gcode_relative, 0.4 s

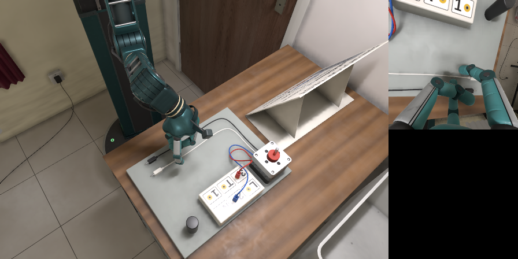R 492 21 921, 34 -11 -93, -13 -99 7, 32, tips 0 29 106, 19 11 153, -19 11 153. Base. Camera 820 -107 1607, -48 24 -84, 41 91 2

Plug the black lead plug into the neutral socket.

G91 G1 X-31.3 Y-46.2 Z-8.8 A-23.5 B10.2 C4.3 S31.7
